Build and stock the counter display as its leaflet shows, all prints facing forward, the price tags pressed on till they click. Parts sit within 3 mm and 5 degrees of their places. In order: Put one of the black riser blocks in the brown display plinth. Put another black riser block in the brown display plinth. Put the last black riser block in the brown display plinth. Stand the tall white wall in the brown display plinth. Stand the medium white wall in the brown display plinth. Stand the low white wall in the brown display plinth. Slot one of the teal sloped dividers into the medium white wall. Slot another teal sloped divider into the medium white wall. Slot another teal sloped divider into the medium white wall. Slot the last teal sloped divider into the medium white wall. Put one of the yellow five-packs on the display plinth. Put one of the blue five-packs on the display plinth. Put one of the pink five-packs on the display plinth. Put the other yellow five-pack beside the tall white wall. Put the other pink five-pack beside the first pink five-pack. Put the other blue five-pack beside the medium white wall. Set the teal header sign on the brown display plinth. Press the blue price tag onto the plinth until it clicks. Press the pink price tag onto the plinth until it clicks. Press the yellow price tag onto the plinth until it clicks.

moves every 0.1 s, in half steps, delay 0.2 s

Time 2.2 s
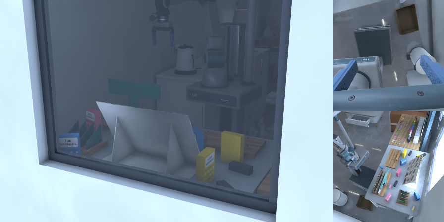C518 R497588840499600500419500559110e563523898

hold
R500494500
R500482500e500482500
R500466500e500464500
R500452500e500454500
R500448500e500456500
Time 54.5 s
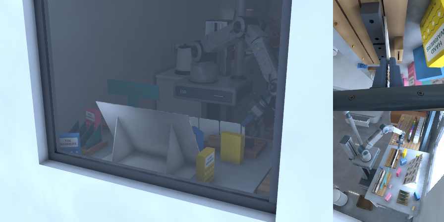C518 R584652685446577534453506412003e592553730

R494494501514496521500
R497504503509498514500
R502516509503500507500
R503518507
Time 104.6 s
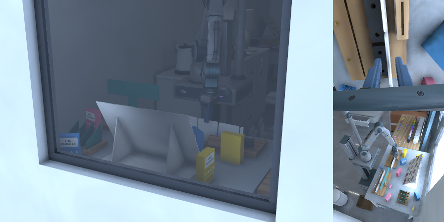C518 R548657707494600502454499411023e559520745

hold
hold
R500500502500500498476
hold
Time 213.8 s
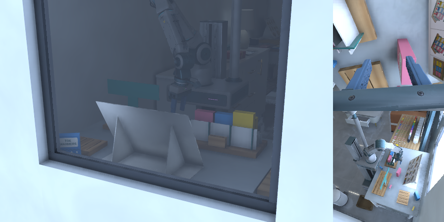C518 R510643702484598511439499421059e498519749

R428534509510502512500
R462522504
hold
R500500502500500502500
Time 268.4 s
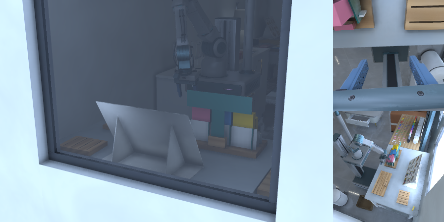C518 R527640757512597522411500546072e524516801

hold
hold
R500500502
B500500492
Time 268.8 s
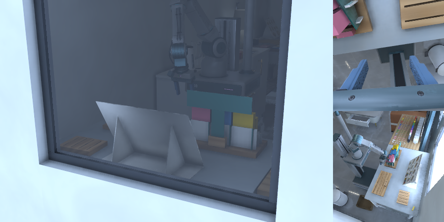C518 R525638756514597521416500555072e523516803

B500500476
R498500502 B500500457
R496500501 B500500443
B500500434
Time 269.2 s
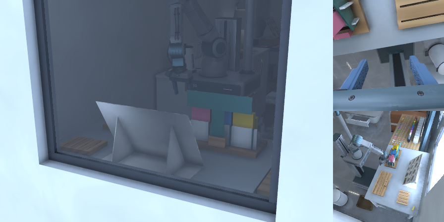C518 R521638759515597520418500558072e522516804

B500500430
B500500431
R500500502 B500500438
B500500448
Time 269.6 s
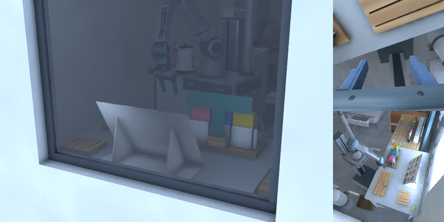C518 R503638771518597517431500572072e513516815

B500500462
R502500498 B500500479
B503500497
R503500497 B511500510
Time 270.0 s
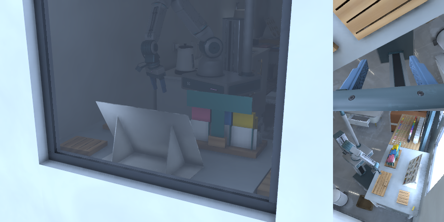C518 R492638783521597514442500581072e508516826

B523500520
B536501528
B547502536
B555502542
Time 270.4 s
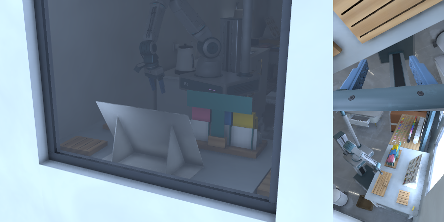C518 R490638776520597515439500580072e505516821

R500500498 B561503545
B565503548
R500500498 B566503550
B565503548
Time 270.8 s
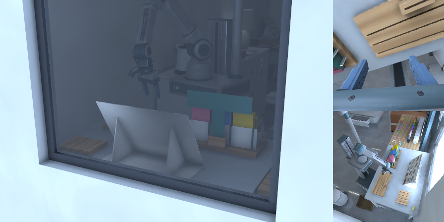C518 R484638749518597517430500571072e493516798

B561503546
B555502540
B546502533
B536501526
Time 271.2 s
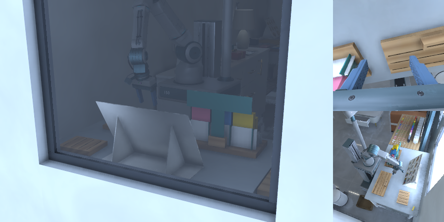C518 R480638717515597520420500560072e483516767

B525501518
R499498504 B512501508
hold
hold
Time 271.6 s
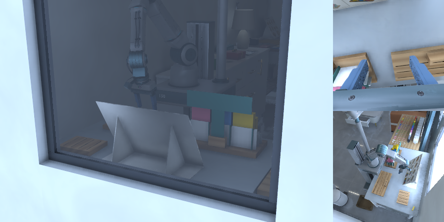C518 R480638701514597521416500554072e478516748

hold
hold
hold
hold
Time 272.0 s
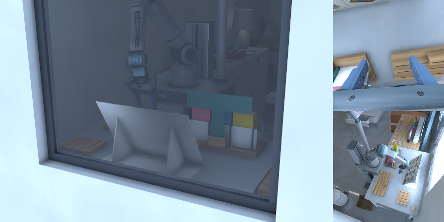C518 R479638702514597521416500555072e478516748

R488478497500504500500 B500500500
R471460494500514500500
R439462491500536500500
R409478486500556498500
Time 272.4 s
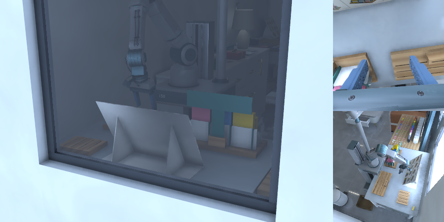C518 R478635701514597521418500557072e478515749

R394496481500570498500
R393512483500576500500
R401520485500578500500
R407524486500578500500e456534503
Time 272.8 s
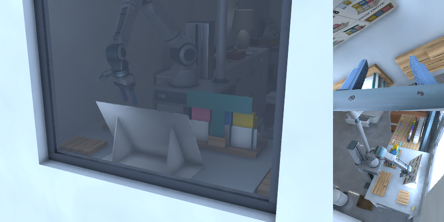C518 R459631698522597513449501586072e474517752

R411526485500578500500e461532502
R413526485500578502500e466530499
R415526486500578502500
R417526486500578500500
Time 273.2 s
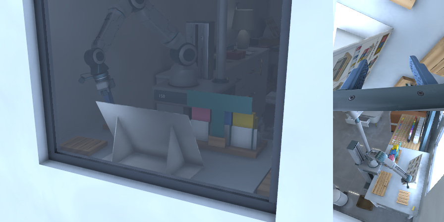C518 R439636695526597498504501600072e465524752

R417526486500578500500
R417524486500576502500
R417524488500576502500
R414524490500578502500
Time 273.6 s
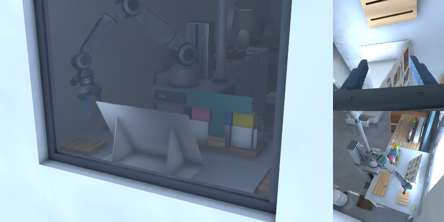C518 R421642692521597485558501581072e459530750

R412526489500578500500
R410526489500578500500
R410530491500578502500e483544476
R408536490500578502500e484552472
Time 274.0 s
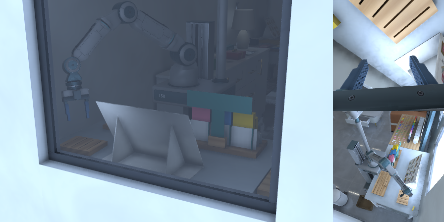C518 R403647690509597476593500537072e455537746

R406544492500578502500e483564464
R406552492502578500500e482578459
R410568493502576500500
R418582492500570502500
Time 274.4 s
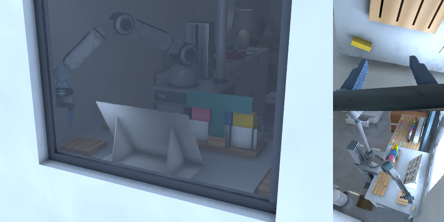C518 R383655688494597475598501480072e452549740

R442582496500550502500
R470570496500528502500
R490542500500512502500
hold
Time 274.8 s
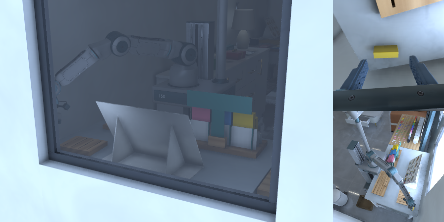C518 R368671687484597480580500440072e448570732

R500500500
hold
R500504498
R495524495500502500500
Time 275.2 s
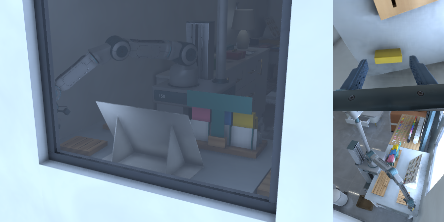C518 R367674687483596480578501437072e447575731

R490544490
R490548490
R493536494
R498518498
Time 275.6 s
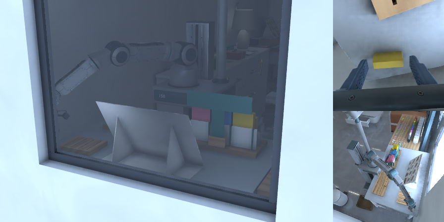C518 R366680685483597480578501437072e446581731

hold
R498500500
R500500500500502500460
R500500500500502500460
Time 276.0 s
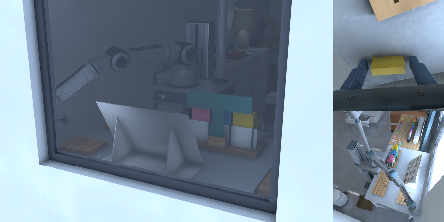C518 R365684685483596480578501437072e446587731

R500500500500500500460
R500498500500500500490
R500500500500500500490
R500500500500500500490
hold
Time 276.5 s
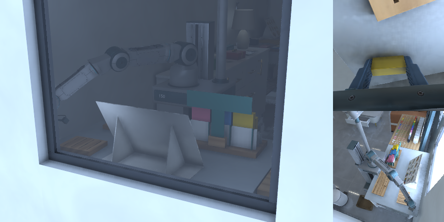C518 R365684685483597480577501436053e446588731

hold
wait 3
R500474500
R500444500
R500410500
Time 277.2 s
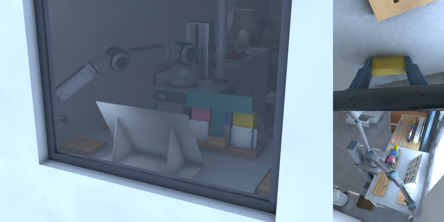C518 R365684685483597480577501436053e446588731

R504394501
R512380501
R524378503502498500500
R540380507
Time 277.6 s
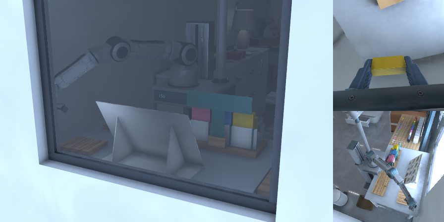C518 R365667685482596480577501436053e448574731

R557388512
R578402517
R596418519
R610438520500496498500
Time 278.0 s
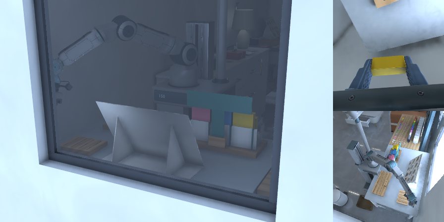C518 R373642686482596480577502437053e457550732

R618454522500490498500e573404532
R624468523500478498500e566414543
R628476524502466498500e561426548
R630482522502458498500
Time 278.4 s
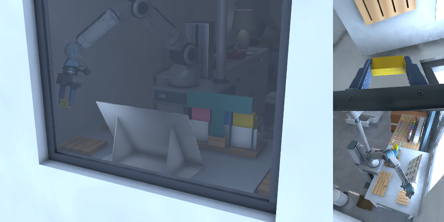C518 R395628691482596479579501439053e473526737

R630482522500454498500
R630482522500450498500
R630482524500446498500
R632484525500444498500
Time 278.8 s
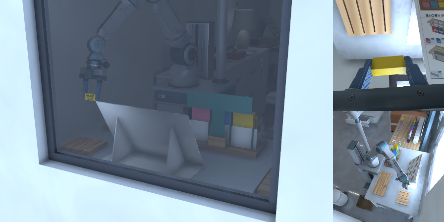C518 R423623695489596476593502464053e486512748

R630484524500442498500
R630482524500440498500
R630482524500438498500
R632482525500436498500
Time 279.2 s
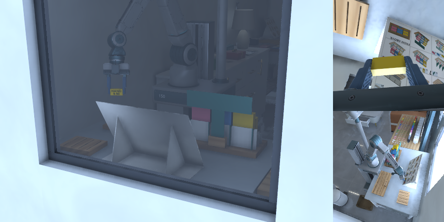C518 R450620701499597474600502503053e497503759

R632482525500434498500
R629482526500432498500
R629482526500432498500
R629482526500432498500
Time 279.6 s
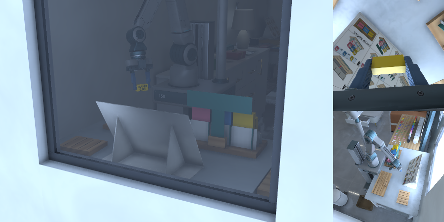C518 R478616706511597477588502547053e510498769

R631482528500432500500
R629482528500432498500
R629482528500432498500
R627482526500432498500
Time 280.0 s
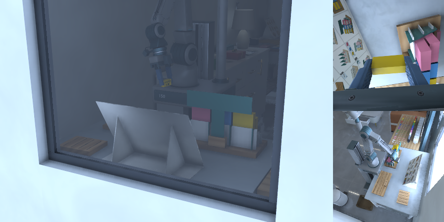C518 R505612712520597485555502583053e522495778

R629482528500432498500
R627480528500432498500
R627480528500434498500
R627480528500438498500
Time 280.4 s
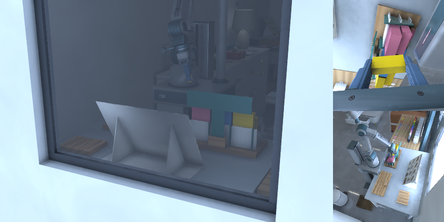C518 R532609718524597496509501600053e530495786

R627482528500438498500
R627486526500440498500
R626494525500442498500
R624512525500446498500
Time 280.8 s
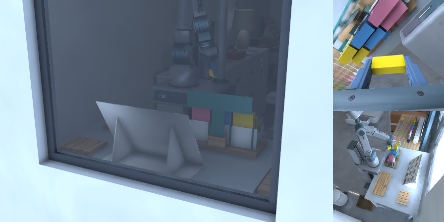C518 R559605724523597508464501593053e532495789

R619532526501448496500
R606560521501452496500
R586586517500454498500
R563608512500460498500
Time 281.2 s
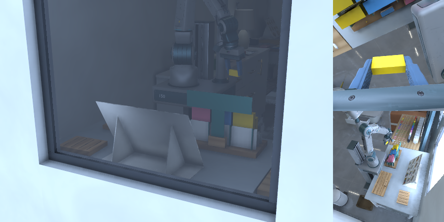C518 R584607729518597516430501572053e530496773

R541620509500468498500
R521626505500482498500
R510628502e560570404
R504630501e565574416
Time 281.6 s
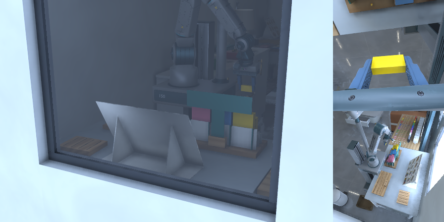C518 R598629732512597522412500548053e536506742

R502630500e573580428
R500628500e577584439
R500622500e574586451
R498602500e561578462
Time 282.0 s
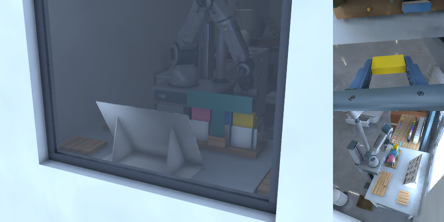C518 R599656732512597522411501546053e550522724

R498578500e546562475
R500544500e527534487
Re511512496
hold
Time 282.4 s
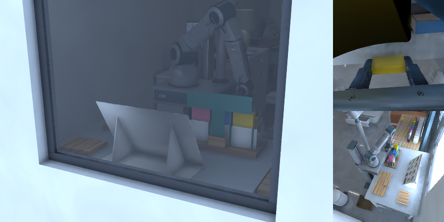C518 R599678732512597522411501546053e563538715

hold
R502496490
R504496482
R503508486
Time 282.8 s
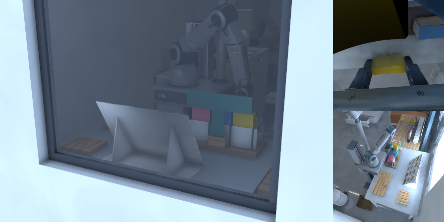C518 R599680732513597522411501546053e565540714

R501522494
R500524498
R500518500
hold
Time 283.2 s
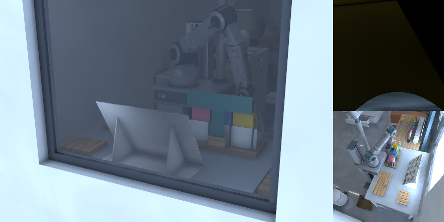C518 R600682730513597522411501546053e564542713

hold
R500500500
hold
R500500500500500500512
